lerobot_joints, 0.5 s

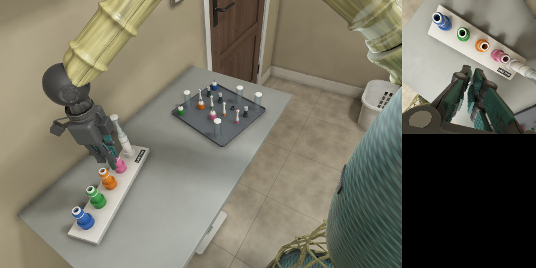R joints 128 0 42 89 -40 -56 31, 749 123 210, 0 -1 -100, 41 -91 0, 8. Torso joints 664. Base. Camera 290 367 724, 37 -59 -72, -88 -46 -7
{"j1.pos": 128.4, "j2.pos": 0.0, "j3.pos": 42.2, "j4.pos": 89.1, "j5.pos": -39.9, "j6.pos": -55.6, "j7.pos": 30.8, "grip.pos": 7, "t1.pos": 663.6, "forward.pos": 0.0, "left.pos": 0.0, "turn_left.pos": 0.0}

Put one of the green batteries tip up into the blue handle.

{"j1.pos": 124.0, "j2.pos": -11.1, "j3.pos": 43.4, "j4.pos": 72.8, "j5.pos": -34.4, "j6.pos": -61.2, "j7.pos": 40.1, "grip.pos": 0, "t1.pos": 663.0, "forward.pos": 0.0, "left.pos": 0.0, "turn_left.pos": 0.0}
